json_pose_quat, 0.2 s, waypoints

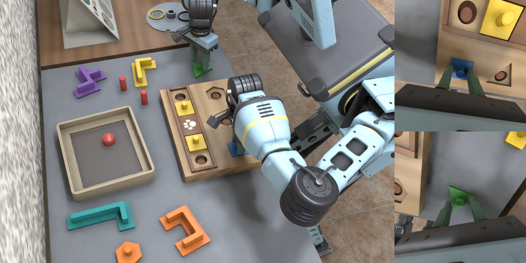R 371 -263 39, 0 0 -100, 44 -90 0, 42. L 387 108 49, 0 -1 -100, -8 -100 1, 34. Base. Camera 757 838 1022, -21 -63 -75, -95 32 0
{"right": {"position": [0.371, -0.263, 0.039], "rotation": [0.001, 0.974, 0.226, 0.002], "gripper": 0.042}, "left": {"position": [0.387, 0.108, 0.049], "rotation": [0.005, 0.999, -0.041, 0.001], "gripper": 0.034}, "base": [0.000, 0.000, 0.000]}

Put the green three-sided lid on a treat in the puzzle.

{"right": {"position": [0.371, -0.263, 0.029], "rotation": [0.002, 0.974, 0.225, 0.006], "gripper": 0.032}, "left": {"rotation": [0.005, 0.999, -0.040, 0.002]}}
